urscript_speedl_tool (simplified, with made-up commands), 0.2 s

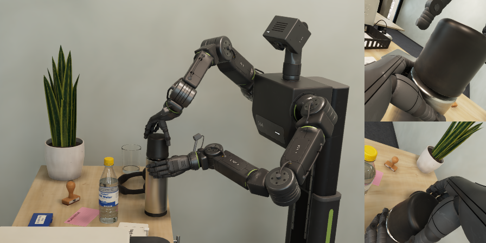R -60 578 1796, 0 100 1, -75 0 66, 81, tips 13 -11 103, 17 91 103, 3 91 104, -11 90 101, -23 85 87. L -60 669 1799, -80 34 49, 54 6 84, 71, tips 12 3 105, 17 -82 106, 3 -78 107, -10 -79 103, -23 -79 90. Camera 851, 1 27 96, 100 -4 0

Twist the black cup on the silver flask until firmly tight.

right: speedl(in_tool([-0.002, -0.002, 0.002, 0.02, 0.01, -1.55]), a=5)
right: rq_move(0)
right: set_thumb([0.000, 0.000, 0.000])
right: set_index([0.000, -0.006, 0.006])
right: set_middle([0.000, 0.000, 0.000])
right: set_ring([0.000, 0.000, 0.000])
right: set_little([-0.003, 0.005, -0.002])
left: speedl(in_tool([0.000, 0.000, 0.000, 0.00, 0.00, 0.00]), a=5)
left: rq_move(81)
left: set_thumb([0.000, 0.000, 0.000])
left: set_index([0.000, 0.000, 0.000])
left: set_middle([0.000, 0.000, 0.000])
left: set_ring([0.000, 0.000, 0.000])
left: set_little([0.000, 0.000, 0.000])
